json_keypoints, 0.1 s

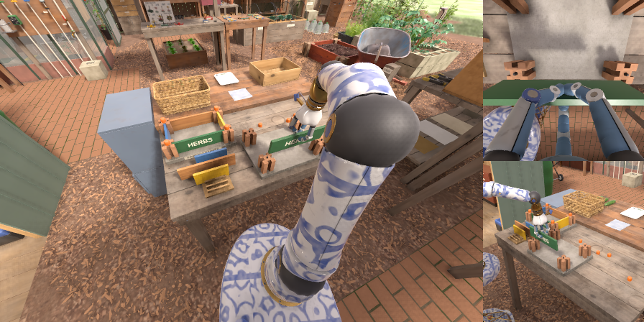R 511 -125 199, 16 5 -99, -19 -98 -8, 5, tips 0 -5 145, 5 4 145, -17 10 146. Base. Camera 17 145 642, 64 -4 -77, -7 -100 0
{"arm": {"points": [491.6, -130.9, 317.7, 513.5, -113.1, 200.4, 508.9, -137.3, 198.5], "thumb": [0.0, -5.0, 145.2], "index": [5.0, 3.7, 145.1], "middle": [-17.1, 10.1, 146.4]}, "base": [0.0, 0.0, 0.000]}

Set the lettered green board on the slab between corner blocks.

{"arm": {"points": [502.2, -148.8, 305.9, 522.3, -125.1, 188.4, 515.0, -162.7, 185.9], "thumb": [0.0, 15.0, 131.7], "index": [-20.5, -11.3, 123.4], "middle": [11.0, -6.4, 126.7]}, "base": [0.0, -0.1, 0.000]}
